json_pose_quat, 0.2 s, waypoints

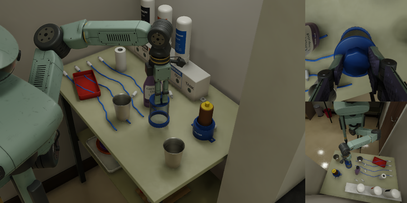R 651 -144 163, 0 0 -100, -66 -75 0, 36. Base. Camera -130 -639 963, 62 41 -67, 56 -83 0
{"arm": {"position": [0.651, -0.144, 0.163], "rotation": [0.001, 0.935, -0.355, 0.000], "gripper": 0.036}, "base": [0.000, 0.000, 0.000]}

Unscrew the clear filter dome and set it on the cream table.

{"arm": {"position": [0.649, -0.142, 0.138], "rotation": [0.001, 0.953, -0.302, 0.000], "gripper": 0.000}}
